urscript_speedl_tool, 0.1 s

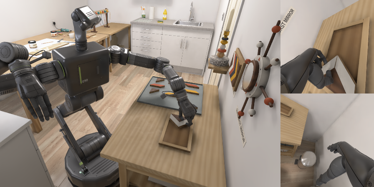R -359 405 533, 0 100 0, 71 0 -71, 96, tips 15 -12 123, 21 106 124, 4 106 125, -13 107 122, -28 104 102. L 265 642 736, 11 99 7, -44 -1 90, 13, tips 17 -27 107, 18 -66 108, 6 -45 63, -10 -42 56, -22 -42 51. Base. Camera 663, 1 53 85, 100 -2 0

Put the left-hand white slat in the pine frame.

speedl(in_tool([0.000, 0.000, 0.000, 0.00, 0.00, 0.00]), a=5) # right
rq_move(0) # right
set_thumb([0.000, 0.000, 0.000]) # right
set_index([0.000, 0.000, 0.000]) # right
set_middle([0.000, 0.000, 0.000]) # right
set_ring([0.000, 0.000, 0.000]) # right
set_little([0.000, 0.000, 0.000]) # right
speedl(in_tool([0.000, 0.000, 0.000, 0.00, 0.00, 0.00]), a=5) # left
rq_move(215) # left
set_thumb([0.000, 0.000, 0.000]) # left
set_index([0.001, -0.015, 0.001]) # left
set_middle([0.000, 0.000, 0.000]) # left
set_ring([0.000, 0.000, 0.000]) # left
set_little([0.000, 0.000, 0.000]) # left
set_base([0.000, 0.000, 0.00])
